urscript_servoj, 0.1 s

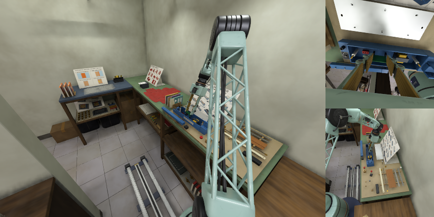R joints 45 43 85 15 69 -143, 638 -500 97, -2 36 -93, -100 0 2, 55. Torso joints 46. Base. Camera 56 162 648, 72 -45 -53, -53 -85 0
servoj([0.7917, 0.7519, 1.4851, 0.2614, 1.1968, -2.4925])
rq_move(176)
set_torso([0.046])
set_base([0.000, 0.000, 0.0000])

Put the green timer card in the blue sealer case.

servoj([0.7941, 0.7589, 1.4770, 0.2664, 1.2105, -2.4954])
rq_move(188)
